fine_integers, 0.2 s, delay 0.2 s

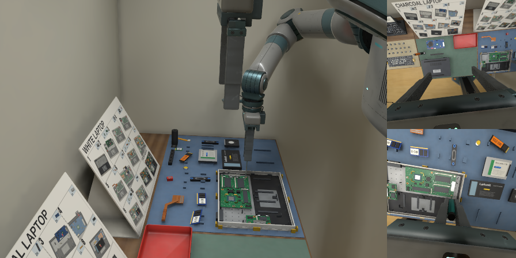R 354 -390 98, 0 0 -100, -4 -100 0, 19. L 486 193 513, 0 0 -100, 0 -100 0, 128. Base. Camera 550 908 736, -1 -92 -39, -100 -1 3
35389,-39020,9791,31377,-658,6,1881,48608,19260,51294,-31415,-27,31,12800,0,0,0

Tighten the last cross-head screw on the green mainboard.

35328,-38949,9093,30366,7974,1,49,48580,19263,51296,-31424,-26,35,12800,1,17,3
